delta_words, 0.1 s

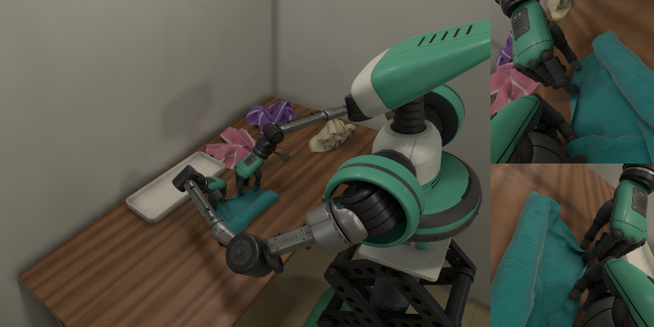R -21 911 993, -2 100 -1, -86 -2 -50, 23, tips 15 21 124, 15 74 125, 6 44 74, -10 40 66, -21 39 60. L -124 912 928, 0 100 5, -59 4 -80, 4, tips 15 -32 125, 16 -59 126, 6 -44 74, -10 -40 66, -22 -39 59. Base. Camera 1708, -2 62 78, 100 4 0

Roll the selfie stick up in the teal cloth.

R right 0t500500500i500500500m499500500r500500500l501501500 L right 1 down 2 away 2 tipaway 0 close 4t500493500i500507500m500500500r500500500l500500500 B500500500
